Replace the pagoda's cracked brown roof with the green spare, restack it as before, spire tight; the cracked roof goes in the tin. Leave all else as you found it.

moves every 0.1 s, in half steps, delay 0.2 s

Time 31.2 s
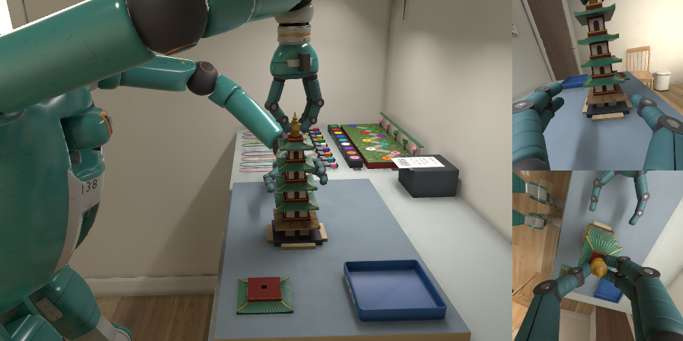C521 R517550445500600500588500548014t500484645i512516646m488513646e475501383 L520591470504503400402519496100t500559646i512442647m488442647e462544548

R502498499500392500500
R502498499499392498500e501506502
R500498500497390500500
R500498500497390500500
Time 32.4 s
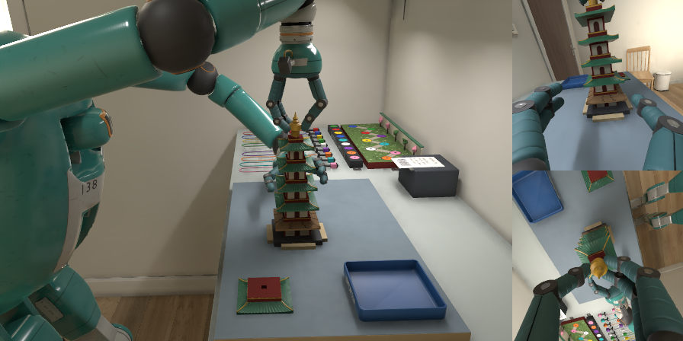C521 R517550445500600500401500511014t500484645i512516646m488513646e477507384 L520591470504503400402520496100t500559646i512442647m488442647e462544548

R500498500499392498500
R498498501499416498500
R498498501499458498500
hold
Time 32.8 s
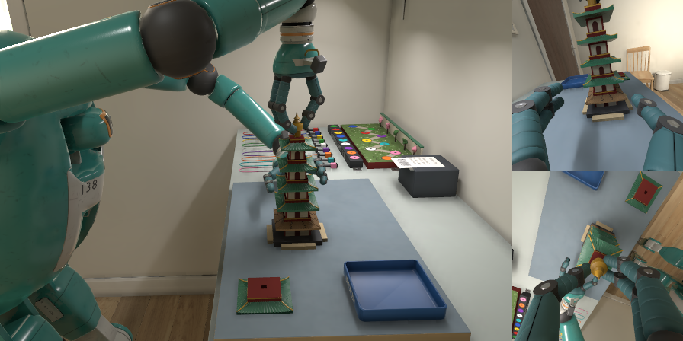C521 R517550445500600500422500437014t500484645i512516646m488513646e477508385 L520591470504503400402520496100t500559646i512442647m488442647e462544548

hold
hold
hold
hold
R500496500
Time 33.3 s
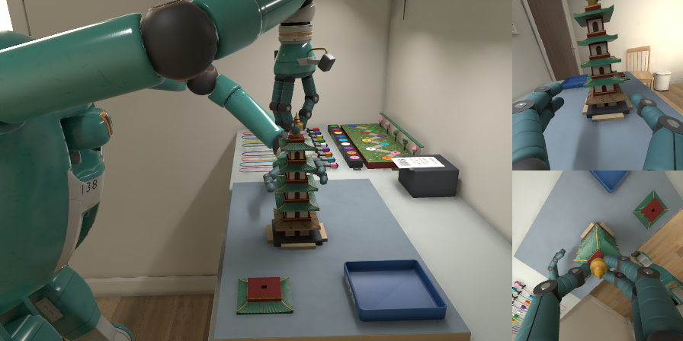C521 R517550446500600499429500430014t500484645i512516646m488513646e477508385 L520591470504503400402520496100t500559646i512442647m488442647e462544548

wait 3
Rt500517493i500486495m500487495
Rt500499500i500499500m500499500
Rt500499500i500501500m500501500
Rt500498500i500503500m500503500
Rt500498499i500504499m500504499
Rt500496500i500504500m500508500
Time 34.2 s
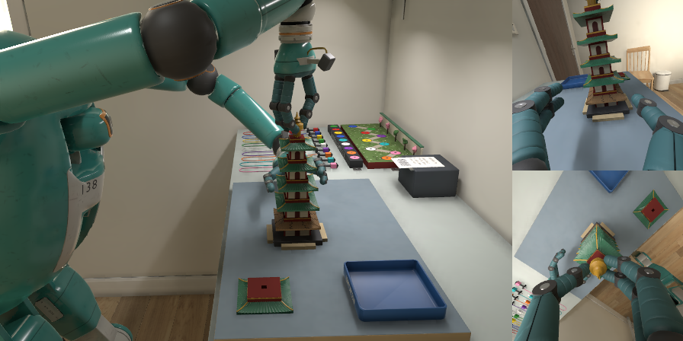C521 R517550446500600499429500430018t500481645i512518647m488514647e477508385 L520591470504503400402520496100t500559646i512442647m488442647e462544548

Rt500495500m500508500
Rm500506500
Rt500499500m500502500
hold
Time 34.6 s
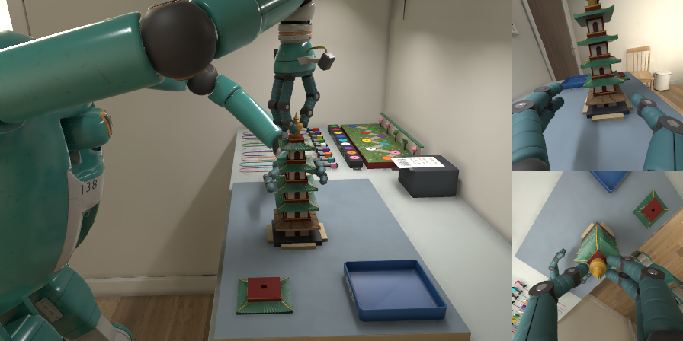C521 R517550446501600499429500430028t500477645i512522647m488522646e477508385 L520591470504503400402520496100t500559646i512442647m488442647e462544548

R500500500501522502500
R500500500501564502500e497492500
R502500499500596500500
R502500499500606500500
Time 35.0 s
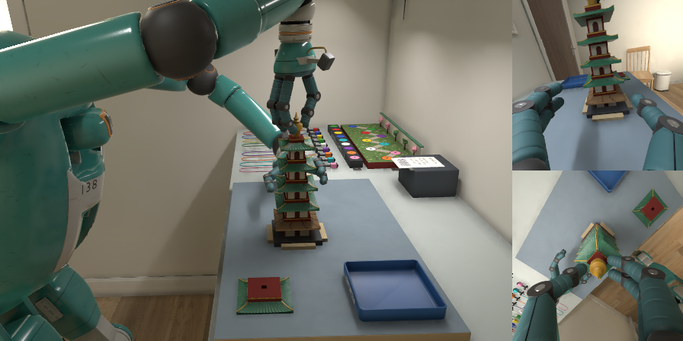C521 R517550446500600500425500434029t500476645i512522647m488523646e477508385 L520591470504503400402520496100t500559646i512442647m488442647e462544548

R499502498500606500500e499494498
R499500498502606499500
R500498497502606499500
R499500498501606502500e497490500
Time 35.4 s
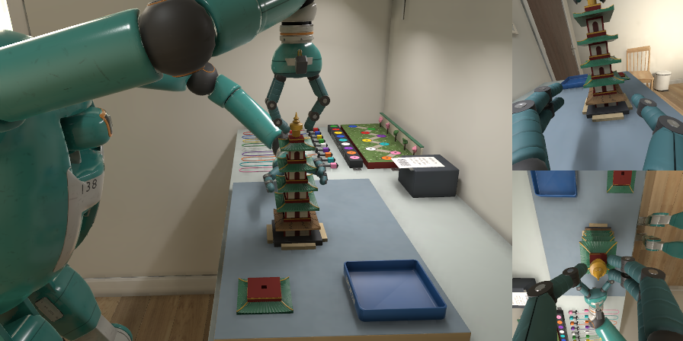C521 R518550445500600499401500513029t500477645i512522647m488523646e476506384 L520591470504503400402519496100t500559646i512442647m488442647e462544548

R499500498501606502500
R499498498500606500500
R499500498500606500500
R500500500500606500500e496488498
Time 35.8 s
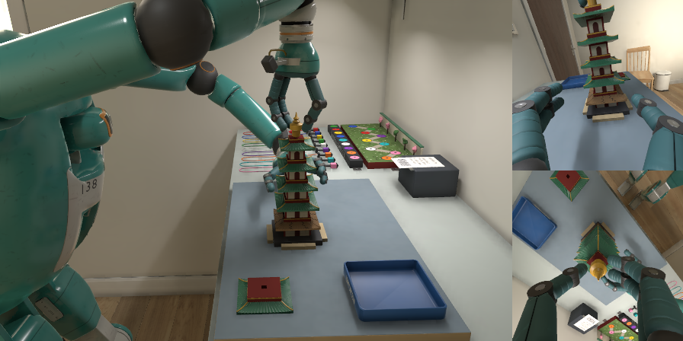C521 R517550445500600500432500573029t500477645i512522647m488523646e476504384 L520591470504503400402520496100t500559646i512442647m488442647e462544548

R498500501500606500500
R497500500500606500500
R497498500502606499500
R498500501503606500500e496486498
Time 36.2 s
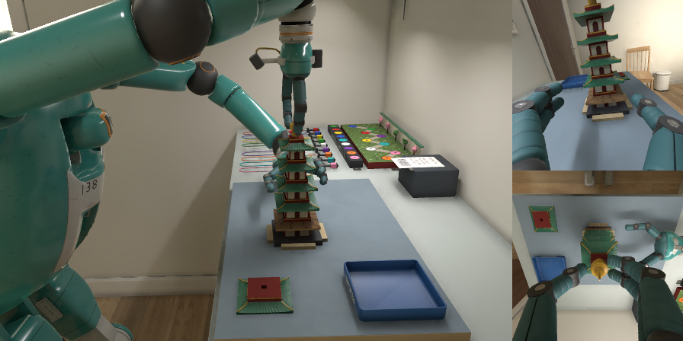C521 R517550445500600499514501599029t500477645i512522647m488523646e476503384 L520591470504503400402520496100t500559646i512442647m488442647e462544548

R498500501501606502500
R498500501500606500500
R498502501500606500500
R501500502502606499500e496486501
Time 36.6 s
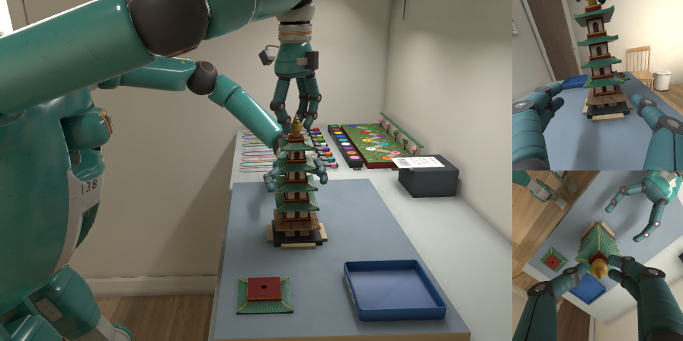C521 R517550445499600500574500567029t500477645i512522647m488523646e475501383 L520591470504503400402520496100t500559646i512442647m488442647e462544548

R501498502502606499500
R500498503500606500500
R500502500501606502500e496488501
R501500502501606502500
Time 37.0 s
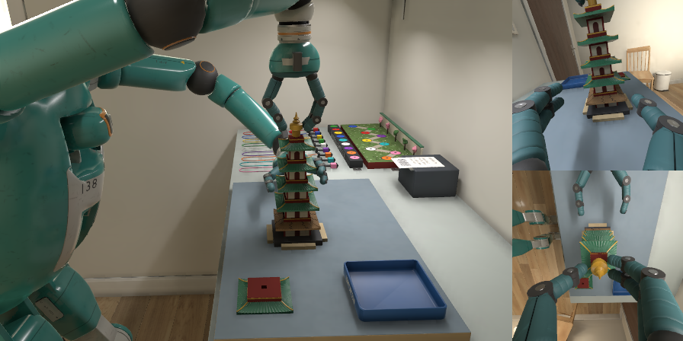C521 R517550445500600500600500495029t500477645i512522647m488523646e474498383 L520591470504503400402520496100t500559646i512442647m488442647e462544548

R501500502500608500500
R501500502500608500500e494484505
R500500500500582500500
R500498500500540500500
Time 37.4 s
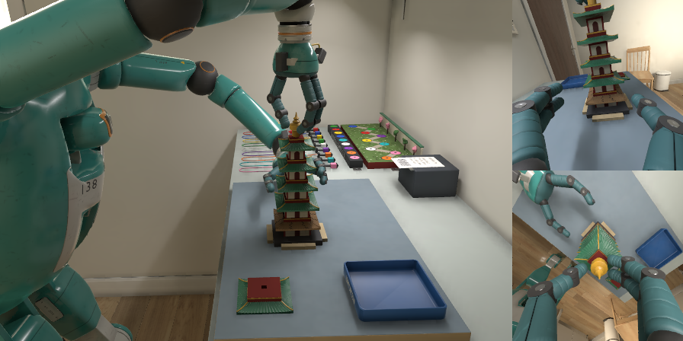C521 R517550446500600500566500425029t500477645i512522647m488523646e473496385 L520591470504503400402520496100t500559646i512442647m488442647e462544548

hold
hold
R500502500
hold
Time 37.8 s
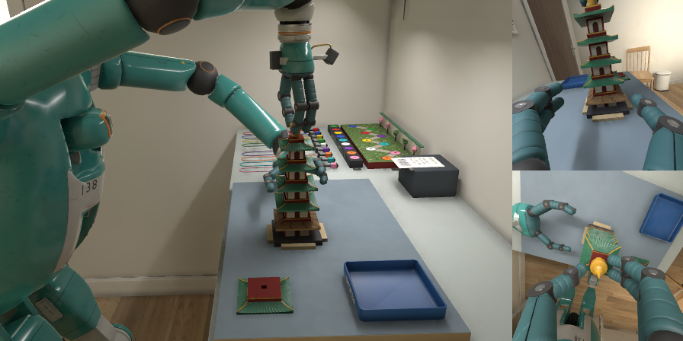C521 R517550446500600500534500406029t500477645i512522647m488523646e473494385 L520591470504503400402520496100t500559646i512442647m488442647e462544548

hold
R500502500
hold
R500502500
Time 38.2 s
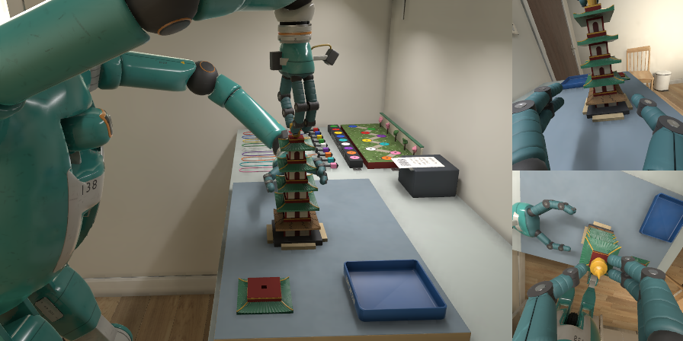C521 R517550446500600500534500406029t500477645i512522647m488523646e473494385 L520591470504503400402520496100t500559646i512442647m488442647e462544548

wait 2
Rt500503500i500496500m500496500
Rt500504500i500495500
Ri500495500m500496500
Rt500504500i500495500m500496500
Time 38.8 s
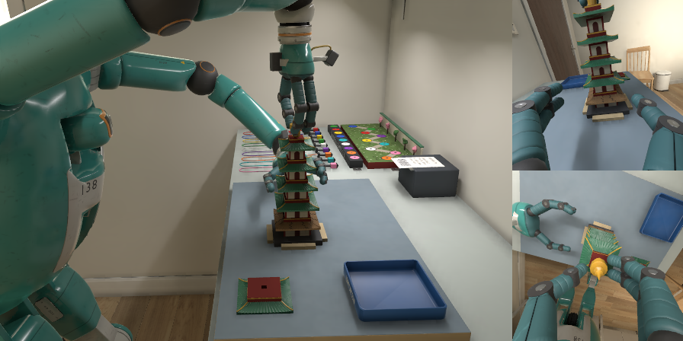C521 R517550446500600500534500406024t500479645i512520647m488520646e473494385 L520591470504503400402520496100t500559646i512442647m488442647e462544548

Rt500504500i500499499m500496500
Rm500496500
Rt500499500i500500499m500495500
Rt500501500i500499500m500499500
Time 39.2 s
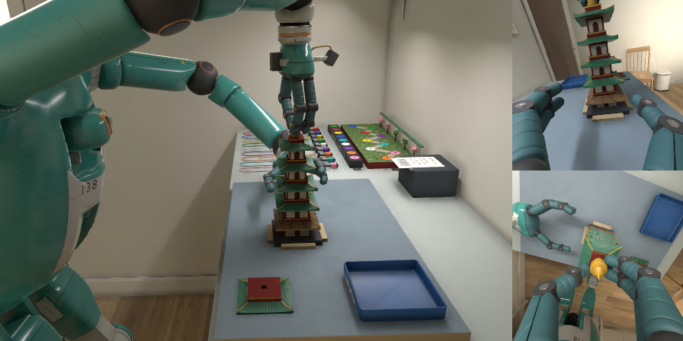C521 R517550446500600500534500406019t500481645i512518647m488517646e473494385 L520591470504503400402520496100t500559646i512442647m488442647e462544548

Rt500513495i500489497m500491497
Rt500525488i500480492m500483492
R500500500500494500500
R500500500500456500500t500524488i500481492m500483492
R499498498500414500500i500480492
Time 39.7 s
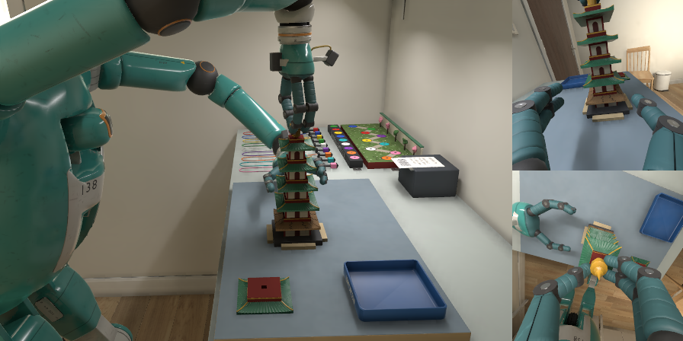C521 R517550446500600500535500406015t500484645i512517646m488514646e473495385 L520591470504503400402520496100t500559646i512442647m488442647e462544548

R499498498500394500500t500524488m500482492e505512496
R499498498500392500500t500526487i500478491m500481492
R497498500500392500500t500529484i500476489m500479490
R499500498500390500500t500530483i500474488m500477489e504512495
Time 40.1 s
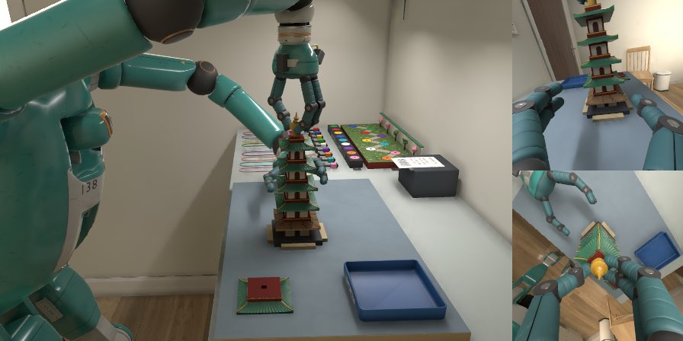C521 R517550445500600500588500453014t500484645i512517646m488514646e474497384 L520591470504503400402520496100t500559646i512442647m488442647e462544548

R500498500500390500500
R502500499500390500500i500473488
R500500497500390500500e504510499
R499500498500392500500
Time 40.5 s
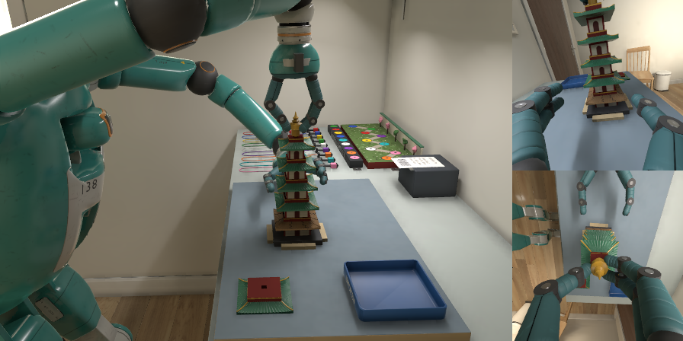C521 R517550445500600500595500532014t500484644i512517646m488514646e475500383 L520591470504503400402520496100t500559646i512442647m488442647e462544548

R500500500497392500500
R502500499497390500500e502508503
R502500499500390500500
R500498500500390500500
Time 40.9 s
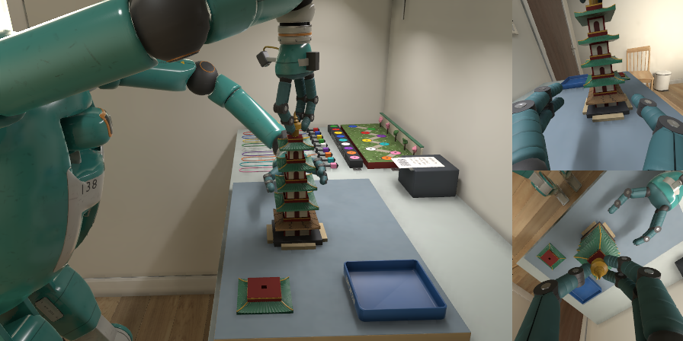C521 R517550445500600500542500591014t500484644i512517646m488513646e475502383 L520591470504503400402520496100t500559646i512442647m488442647e462544548

R501498502497390500500e502506506
R503500500497392500500
R501500502500392500500
R500500500500390500500e501504502
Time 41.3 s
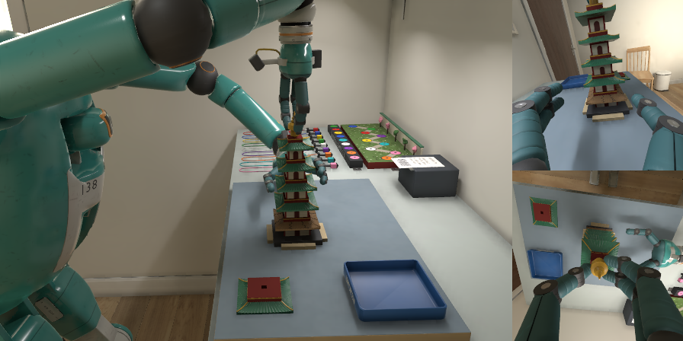C521 R517550445500600500463500593014t500484644i512517646m488513646e476504384 L520591470504503400402520496100t500559646i512442647m488442647e462544548

R502500499499390498500
R501500502499390498500
R501500502497390500500
R501500502497392500500e501502504
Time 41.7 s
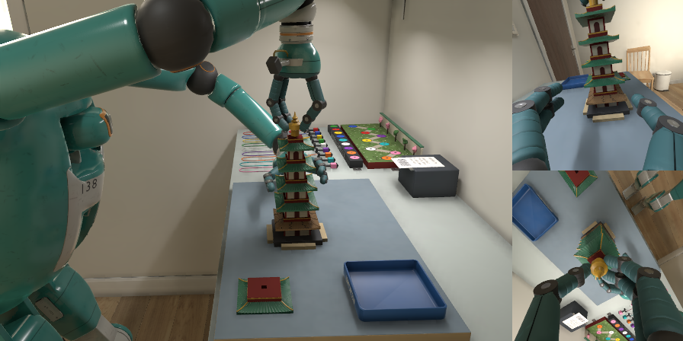C521 R518550445500600500411500546014t500484644i512517646m488513646e476505384 L520591470504503400402520496100t500559646i512442647m488442647e462544548

R500500503500392500500
R498498501500398500500
R500498500500436500500
R500496500500476500500
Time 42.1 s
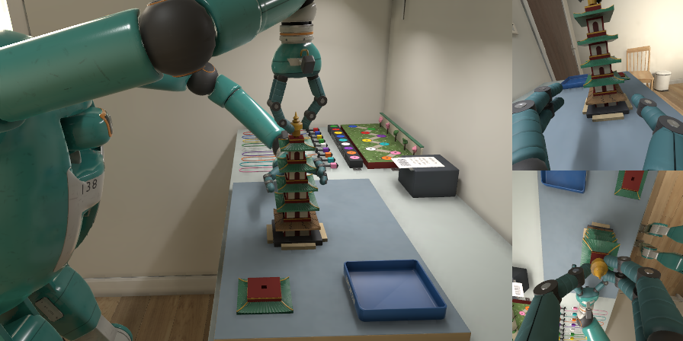C521 R518550446500600500405500468014t500484644i512517646m488513646e477507385 L520591470504503400402520496100t500559646i512442647m488442647e462544548

R500494500
R500494500
hold
hold
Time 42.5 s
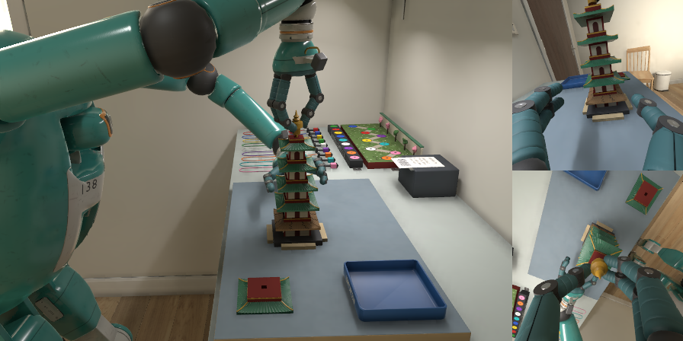C521 R518549446500600500413500450014t500484644i512517646m488513646e477507385 L520591470504503400402520496100t500559646i512442647m488442647e462544548

hold
hold
R500498500
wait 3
R499486498
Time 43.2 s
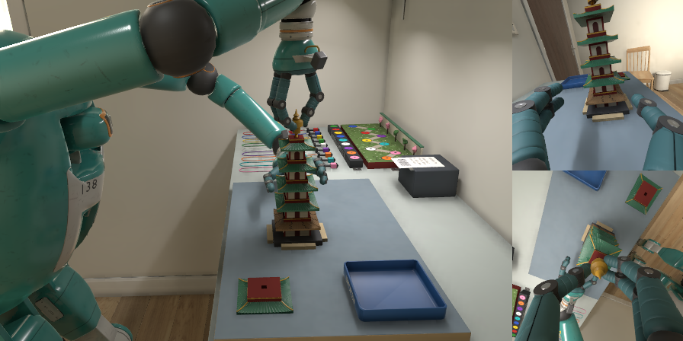C521 R518549446500600500413500451014t500484644i512517646m488513646e477507385 L520591470504503400402520496100t500559646i512442647m488442647e462544548

R496476495500502500500
R475476479500514500500
R452484461500524500500e491486437
R439492448500532500500e485486419
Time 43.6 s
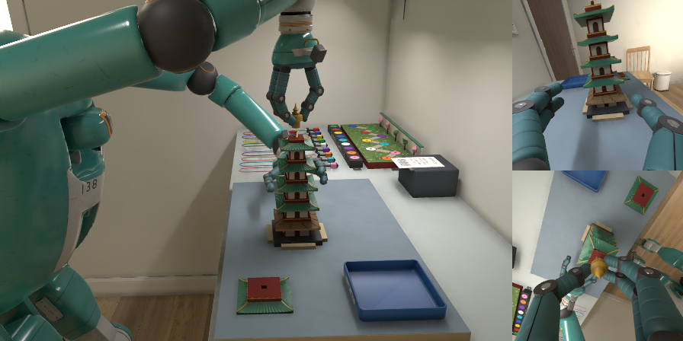C521 R515545444500600500411500454014t500484644i512517646m488513646e476505382 L520591470504503400402520496100t500559646i512442647m488442647e462544548

R434498444501536502500
R438504446501536502500
R445510451501534502500
R452518461500536503500
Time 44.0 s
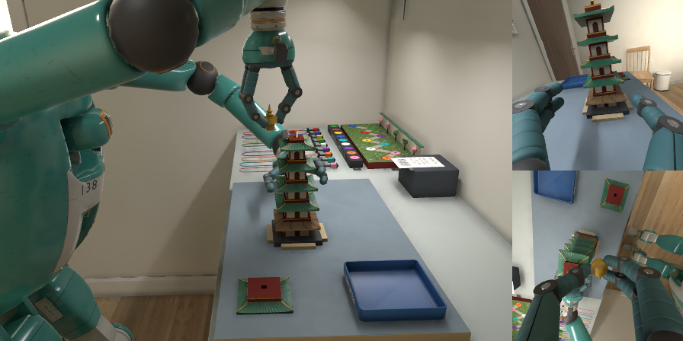C521 R502544432501600500402501478014t500484644i512517646m488513646e473504365 L520591470504503400402520496100t500559646i512442647m488442647e462544548

R459528468500536503500
R468538474500536500500
R477544479500536500500
R485550486501536502500e493512480
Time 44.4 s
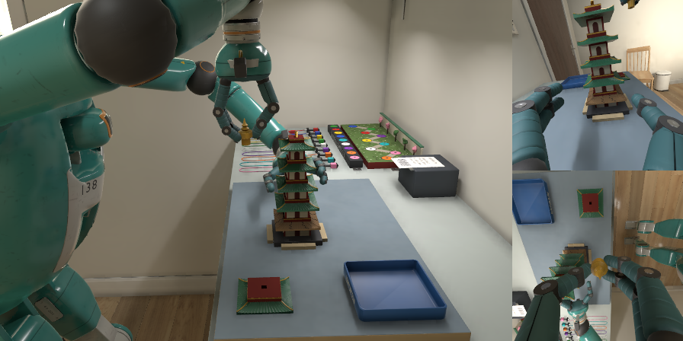C521 R494549425500600500400500501014t500484644i512517646m488513646e470505357 L520591470504503400402520496100t500559646i512442647m488442647e462544548

R491558491501536502500
R495562496500534500500
R497568500500534500500
R500568500501536502500
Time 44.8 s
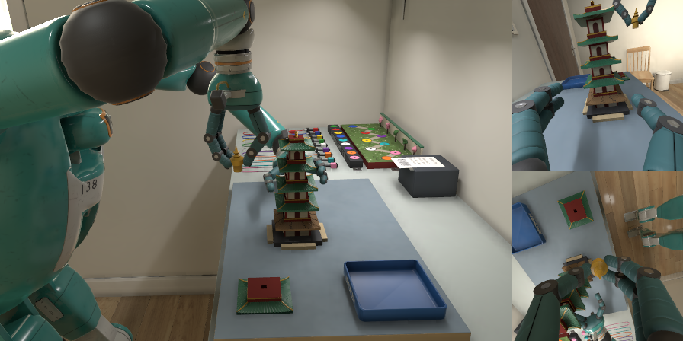C521 R491561422500600500404500528014t500484644i512517646m488513646e468508351 L520591470504503400402520496100t500559646i512442647m488442647e462544548

R500568500501536502500
R500568500500536500500
R498568501500536500500e504526502
R500568500500536500500
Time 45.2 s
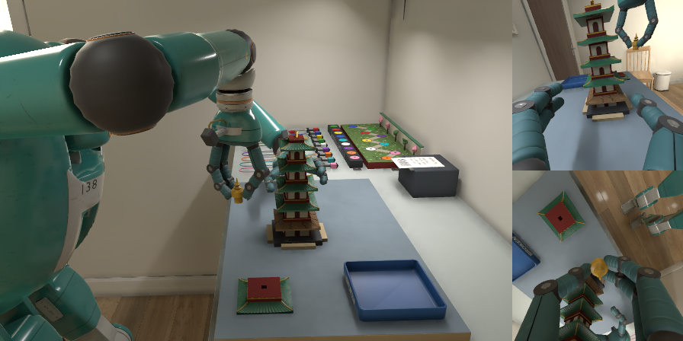C521 R491576422500600500415500553014t500484644i512517646m488513646e469515350 L520591470504503400402520496100t500559646i512442647m488442647e462544548

R500568500500536500500
R499568498500536500500
R499566498500534500500
R500558500500532500500
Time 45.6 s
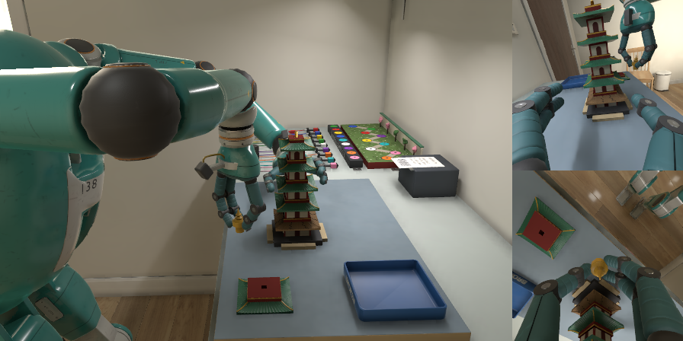C521 R491592422500600500435500576014t500484644i512517646m488513646e470524351 L520591470504503400402520496100t500559646i512442647m488442647e462544548

R500548500502530499500
R500532500502526499500t500530483i500473487
R500520500500520500500
R500510500500512500500
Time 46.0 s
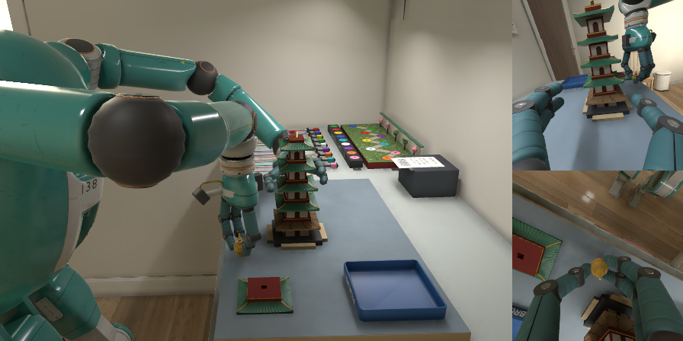C521 R491603422500600500454500589014t500484644i512517646m488513646e470530351 L520591470504503400402520496100t500559646i512442647m488442647e462544548

hold
hold
Rt500523488i500479491m500482492 L498504487
Rt500508497i500492498m500494498 L496508474500502500500
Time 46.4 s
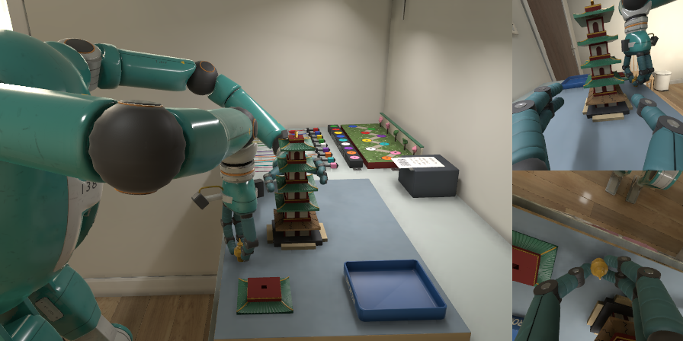C521 R491604422500600500459500591014t500484644i512517646m488513646e470531351 L520591470504503400402520496100t500559646i512442647m488442647e462544548

Rt500499500i500501500m500501500 L491512457500504500500
Rt500498500i500502500m500502500 L490514445502504499500
Rt500497500i500503500m500503500 L491512440
Rt500497500i500504500m500504500 L495508442
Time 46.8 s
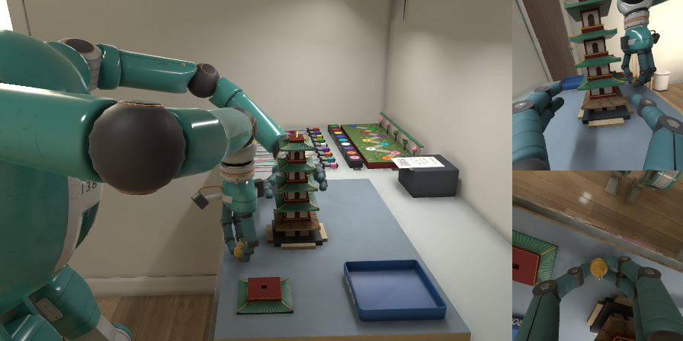C521 R491604422500600500459500591018t500482645i512518647m488515646e470531351 L518593461502503400402520499100t500559646i512442647m488442647e463546544

Rt500487500i500513500m500515500 L497504448
R500498500t500479500i500520500m500523500 L499500454
R500486500500504497500t500479501i500520500m500523501 L500500466
R500470500502508493500m500515500 L501500477
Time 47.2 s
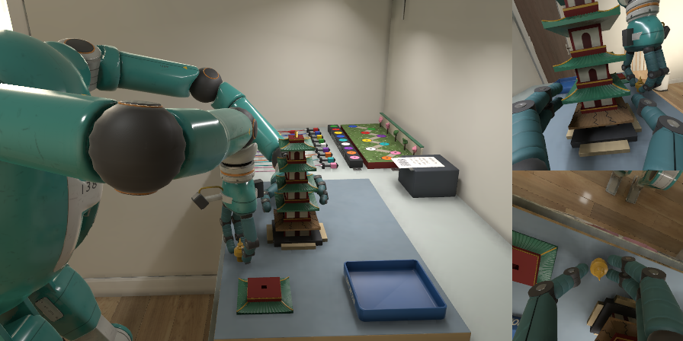C521 R491604422500600500458500591032t500475645i512525647m488523646e470531351 L517595451502504400402520499100t500559646i512442647m488442647e465548541

R500450500505514489500e495466489 L499500488
R498438501505518484500
R496438508507522480500i500501500m500501500
R492446513507526480500
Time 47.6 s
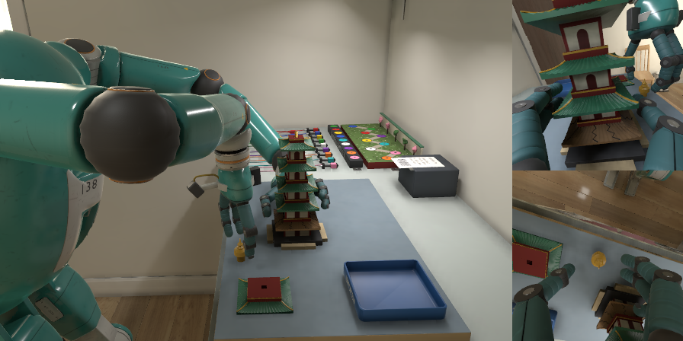C521 R491596422506600502466500594067t500458646i512542647m488541646e470527350 L517595447502504400402520499100t500559646i512442647m488442647e466548538

R491454519509528479500
R491462521508528477500
R490466520508528477500
R491464521508528477500
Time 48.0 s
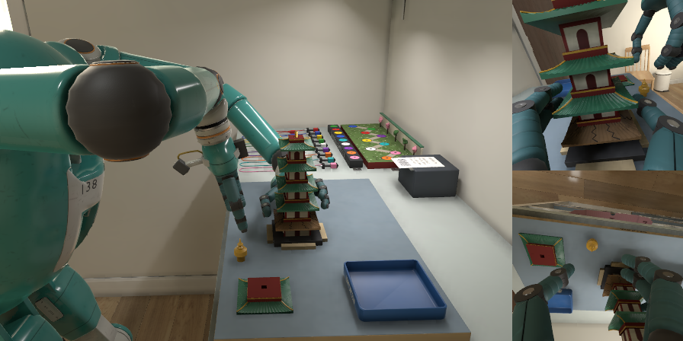C521 R490585425524597505485499599068t500457646i512542647m488542647e468521348 L517595447502504400402520499100t500559646i512442647m488442647e466548538

R491464521508528477500
R493466520508528477500
R493472518509524481500
R493478515507518485500
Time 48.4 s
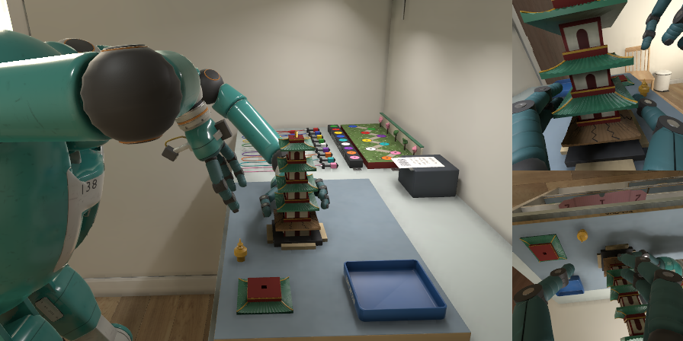C521 R488577430541591504505494600068t500457646i512542647m488542647e470518352 L517595447502504400402520499100t500559646i512442647m488442647e466548538

R496488508501510492500e507488520
R500496503500504497500
hold
hold
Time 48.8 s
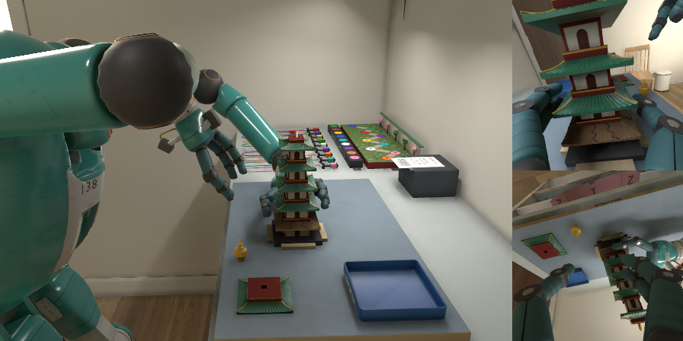C521 R487573432550586501515490598068t500457646i512542647m488542647e473516358 L517594447502504400402520499100t500559646i512442647m488442647e466548538

Lt500488500m500509500
Lt500470500m500525501
Lm500525501
Lm500523499
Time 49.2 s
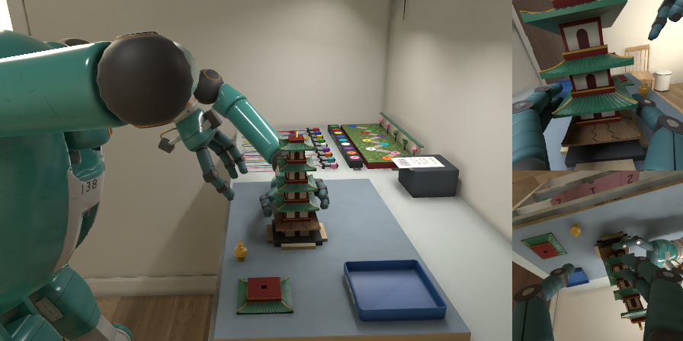C521 R487573432550587502516489598068t500457646i512542647m488542647e473516358 L517595447502504400402520499085t500549646i512442647m488450647e466548538

Lm500516498
Lt500495499m500510499
Lt500491497m500510499
Lt500488495m500514498
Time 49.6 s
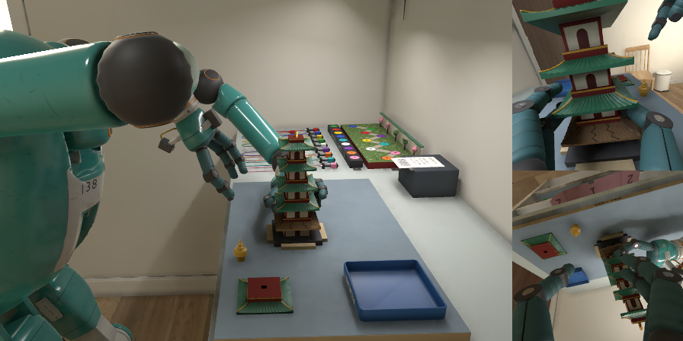C521 R487573432550587502516489598068t500457646i512542647m488542647e473516358 L517595447502504400402520499058t500531646i512442647m488470647e466548538

Lt500487495m500518497
Lt500487496m500522495
Lm500523494
Lt500487498m500523493
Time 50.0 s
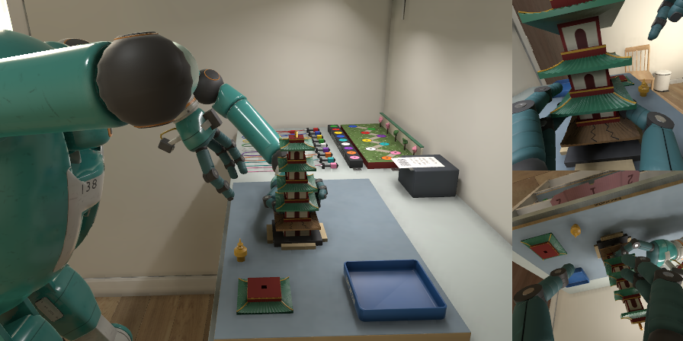C521 R487573432550587502516489598068t500457646i512542647m488542647e473516358 L517595447502504400402520499055t500529644i512442647m488470648e466548538

hold
hold
L499500498
L499496498
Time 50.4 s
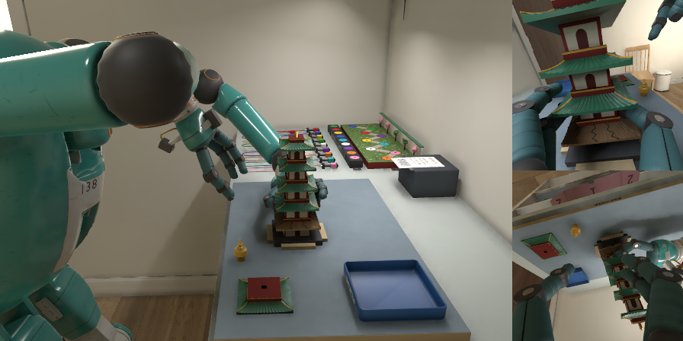C521 R487573432550587502516489598068t500457646i512542647m488542647e473516358 L517595447502504400402520499056t500529645i512442647m488471648e466548538

L499494498
L500492500
L500490500
hold
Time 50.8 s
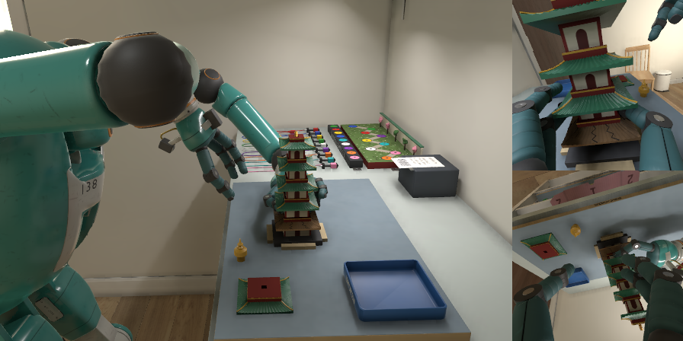C521 R488573432550587502516489598068t500457646i512542647m488542647e473516358 L517594447502504400402520499056t500529645i512442647m488471648e466548539

hold
hold
L500488500
L500472500
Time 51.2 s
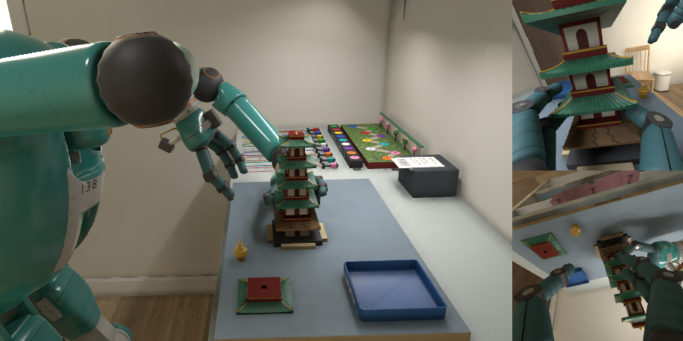C521 R487573432550587502516489598068t500457646i512542647m488542647e473516358 L517593447502504400402520499056t500529645i512442647m488471648e466547539

L500452500
L500438500e502454516
L500428500e500448517
L500428500e497450517
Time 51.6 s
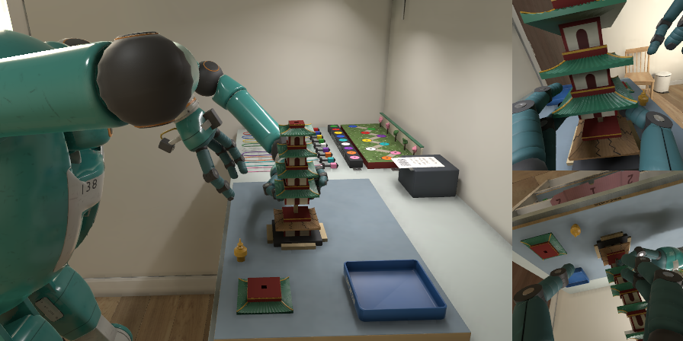C521 R487573432550587502516489598068t500457646i512542647m488542647e473516358 L517584447502504400402520499056t500529645i512442647m488471648e466540542

L500428500e496452515
L500428500e496454515
L500428500e495456514
L500428500e494456512
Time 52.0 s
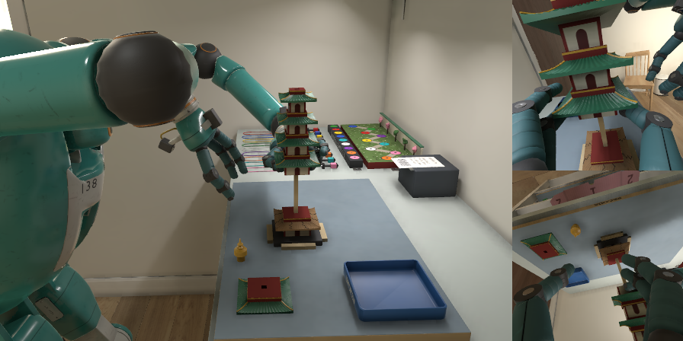C521 R487573432550587502516489598068t500457646i512542647m488542647e473516358 L517568447502504400402520499056t500529645i512442647m488471648e465530546

L500426500499500498500e493454510
L500430503
L500430510
L501434522
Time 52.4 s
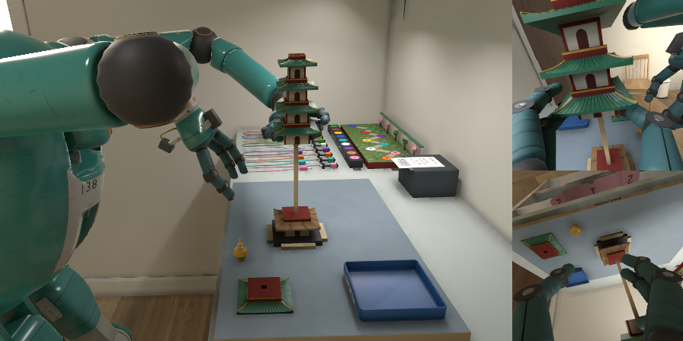C521 R487573432550587502516489598068t500457646i512542647m488542647e473516358 L517553447502504400402520499056t500529645i512442647m488471648e463520548

L501456549
L500480574
L502494588
R501500502 L502500590
